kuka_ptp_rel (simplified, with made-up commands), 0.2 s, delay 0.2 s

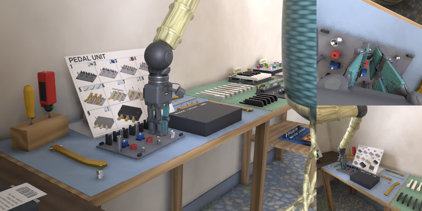R joints 105 16 38 112 -93 -41 87, 600 -32 60, 0 0 -100, -7 100 0, 14. Torso joints 804. Camera -124 826 432, 62 -74 -26, -76 -65 0

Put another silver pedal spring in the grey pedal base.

PTP_REL {A1 -0.35, A2 -0.21, A3 -0.17, A4 -0.28, A5 -0.28, A6 0.23, A7 0.19}
GRIP(9.9)
